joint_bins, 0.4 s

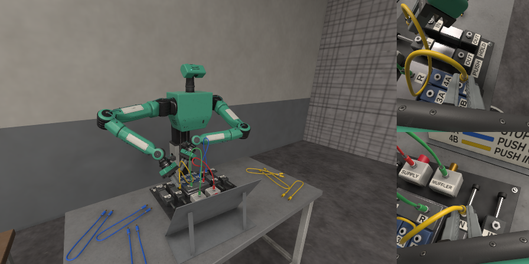R joints 78 79 -113 119 -135 26 -145, 511 -359 113, 54 31 -78, 49 -87 -1, 13. L joints 67 -2 -100 102 -137 52 -144, 377 -272 132, 12 -63 -77, -98 -19 0, 13. Torso joints 788. Base. Camera 1347 -788 706, -80 53 -29, 56 83 1

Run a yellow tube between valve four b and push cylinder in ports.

128 128 128 128 128 128 128 1 125 128 126 125 125 125 128 0 128 128 128 128
